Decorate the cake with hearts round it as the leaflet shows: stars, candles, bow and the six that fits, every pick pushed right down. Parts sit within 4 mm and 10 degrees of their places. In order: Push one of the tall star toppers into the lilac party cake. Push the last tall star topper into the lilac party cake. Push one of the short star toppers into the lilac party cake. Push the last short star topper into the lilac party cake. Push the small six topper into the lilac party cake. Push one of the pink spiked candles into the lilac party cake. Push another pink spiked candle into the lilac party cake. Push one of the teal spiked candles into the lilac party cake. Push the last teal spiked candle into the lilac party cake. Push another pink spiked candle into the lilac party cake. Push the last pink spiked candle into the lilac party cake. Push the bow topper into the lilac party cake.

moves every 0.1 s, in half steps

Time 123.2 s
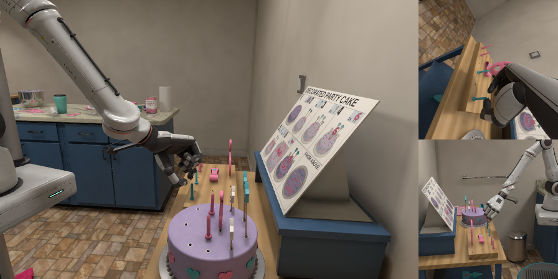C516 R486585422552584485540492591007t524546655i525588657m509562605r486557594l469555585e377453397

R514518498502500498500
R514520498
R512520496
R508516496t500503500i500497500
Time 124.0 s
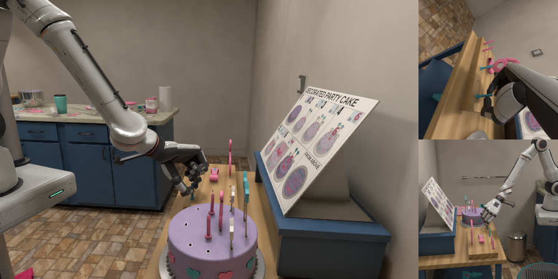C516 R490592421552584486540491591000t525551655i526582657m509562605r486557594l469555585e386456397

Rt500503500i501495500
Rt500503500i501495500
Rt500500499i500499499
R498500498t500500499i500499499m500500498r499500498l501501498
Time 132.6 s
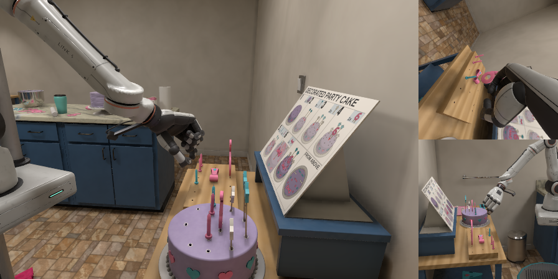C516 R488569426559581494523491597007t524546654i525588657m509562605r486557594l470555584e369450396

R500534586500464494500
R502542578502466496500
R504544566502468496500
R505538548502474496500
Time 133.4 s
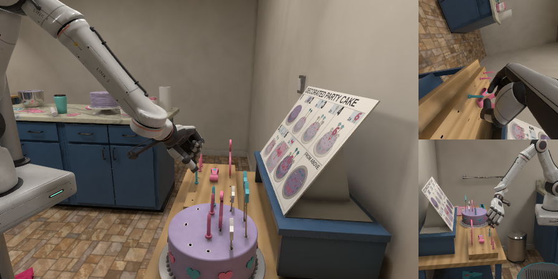C516 R490583450561578514488492599007t524546654i525588657m509562605r486557594l470555584e388458400

R500508502
hold
hold
hold
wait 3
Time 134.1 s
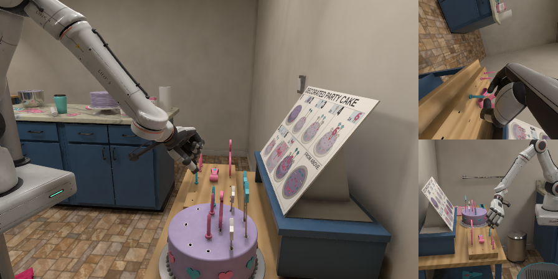C516 R490584450561578514488491599007t524546654i525588657m509562605r486557594l470555584e390459400

R498510500498500500500
R500520500
R502524500
R504522500t500503500i500497499
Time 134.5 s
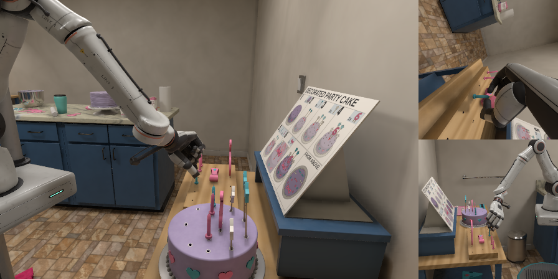C516 R491589450561578513488492599007t524546654i525588657m509562605r486557594l470555584e392460401

R502516500500500500500t500505500i500494500
R500508500
Rt500503500i500495500
R498500498t500502500i501494499
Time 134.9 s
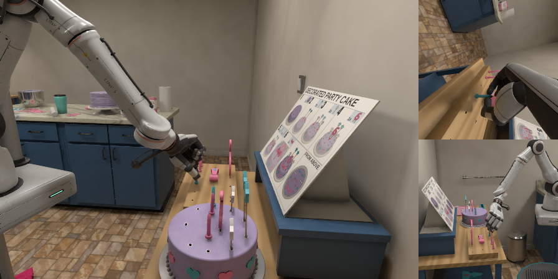C516 R492591450561578513488492599000t524551654i526581657m509562605r486557594l470555584e395462401

Rt500502500i501494500
Rt500503500i500495500
Rt500500499i500499499m500500499
Rm500500497r500500498l500501498
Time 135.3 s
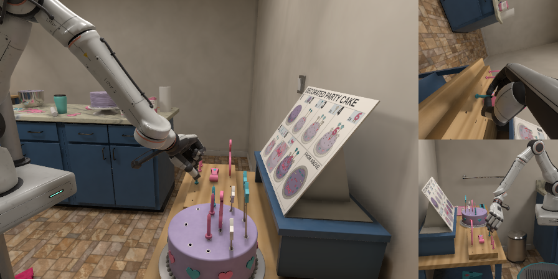C516 R492591450561578513488492599000t524552655i526578657m509562605r486557594l470555584e395462401

R498496498t501500499m500500496r500501496l500501497
R498488500t501502500i500498500
R498478500m500500498l500500498
R498470498r499500499
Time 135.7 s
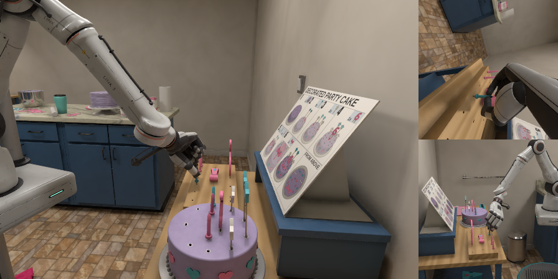C516 R492589450561578513488492599000t525552655i526578657m509562601r486558590l470556581e393461401

R498462498i500499499m500500499
R498462498t500502499r500500499
R500462494
R501462476500498500500
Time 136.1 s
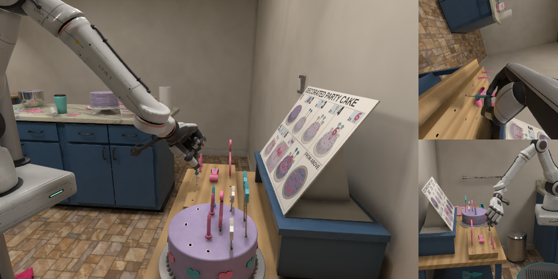C516 R492580450561578514488492599000t525552654i526578657m509562600r486558589l469556580e388458400

R501458456500496500500
R504454434500492502500
R506450418500490502500
R507448404500488500500
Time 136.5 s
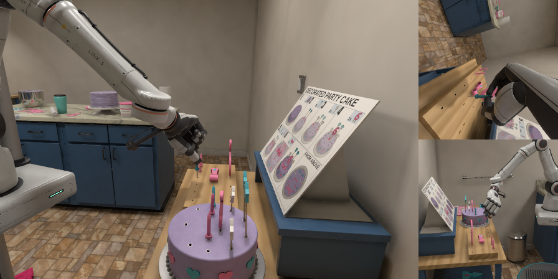C516 R492571437560578517483492598000t524552654i526578657m509562600r486558589l469556580e384456395

R507448398500488500500
R509450396500488502500
R507454398500488502500
R509456396498488502500
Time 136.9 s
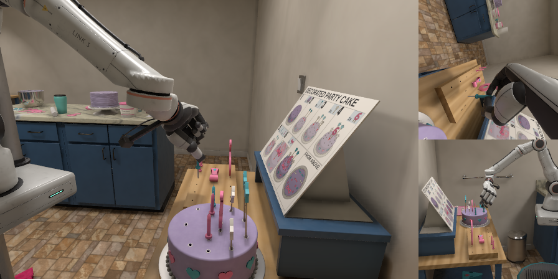C516 R494559413558578524472491596000t524552654i526578657m509562600r486558589l469556580e384456388

R509456396498488502500
R509458394500488500500
R509460396500488500500
R511462396498486502500
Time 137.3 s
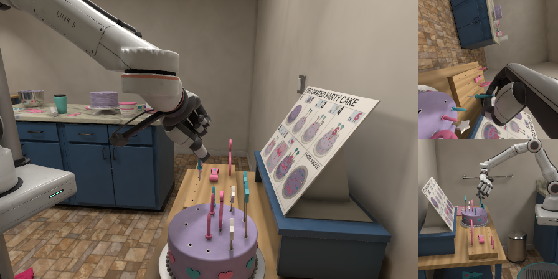C516 R496550390555578529463492592000t524552654i526578657m509562600r486558589l469556580e388459380

R511464392498486502500
R513472392500486500500
R515476392500486500500
R515488396500488500500
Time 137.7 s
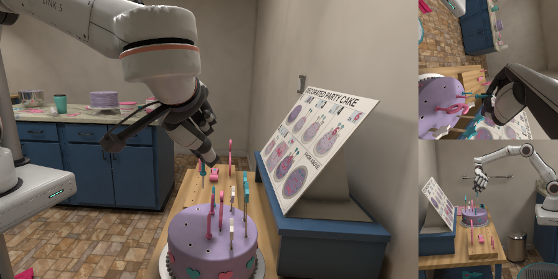C516 R499544367551578535453491588000t524552654i526578657m509562600r486558589l469556580e397468368

R515502402500488500500
R516524420500488500500
R516544440500490500500
R513560462500490498500
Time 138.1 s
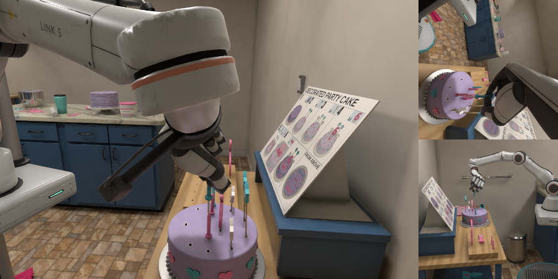C516 R502550351548578540445491583000t524552654i526578657m509562600r486558589l469556580e407483357

R509568476498490498500
R504560490498494498500
R502544498500496498500
R500530500500498500500
